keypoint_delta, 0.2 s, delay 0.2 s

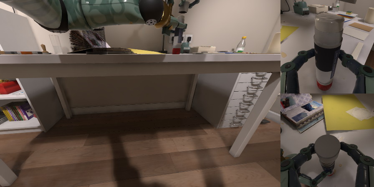R 159 -158 431, -54 42 73, 80 0 60, 28, tips 0 -19 96, 0 20 96. L 151 -81 433, 71 15 69, 70 0 -72, 25, tips 0 18 96, 0 -18 96. Head 39 23. Camera 753, 0 39 92, 100 0 0

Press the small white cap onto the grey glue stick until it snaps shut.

R497506505511500507487500490t500519493i500473487 L500500500490500510511500489t500484494i500523490
